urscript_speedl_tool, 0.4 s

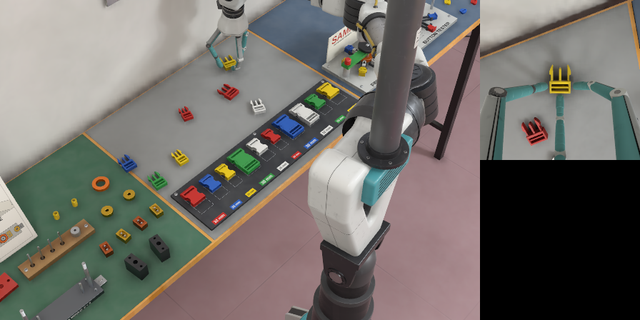R -43 1344 1528, -3 100 6, 100 4 -7, 36, tips 0 -33 200, 29 17 200, -5 3 200. Camera 1362, -1 76 65, 100 1 0

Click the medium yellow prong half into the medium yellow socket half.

speedl(in_tool([0.000, 0.001, 0.004, 0.00, 0.00, 0.00]), a=5)
rq_move(203)
set_thumb([0.000, 0.000, 0.000])
set_index([0.000, 0.000, 0.000])
set_middle([0.000, 0.000, 0.000])
